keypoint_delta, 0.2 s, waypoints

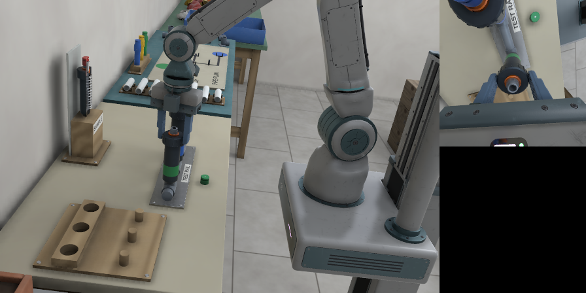R -55 481 1014, 0 100 -1, 97 0 -26, 53. Camera 1469, 5 44 90, 99 -12 0

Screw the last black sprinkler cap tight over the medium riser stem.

R499500499522500527481500476
